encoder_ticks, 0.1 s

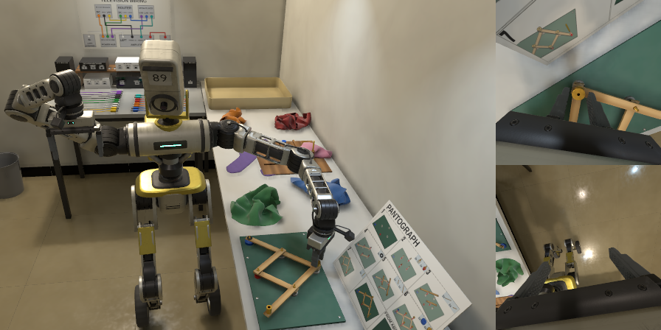R joints 156 50 -115 95 -47 115 -135, 331 -268 421, 0 0 -100, 0 -100 0, 110. L joints 77 56 -76 65 -98 90 -131, 514 442 62, 0 0 -100, 66 -75 0, 33. Torso joints 339. Base. Camera 1415 -52 999, -83 22 -51, 23 97 5
3827,2618,740,3125,1517,3353,512,110,2919,2690,1187,2784,934,3069,557,33,339,0,0,2048

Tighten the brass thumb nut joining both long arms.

3826,2618,740,3125,1517,3353,512,110,2914,2690,1202,2785,928,3077,898,33,339,0,0,2048
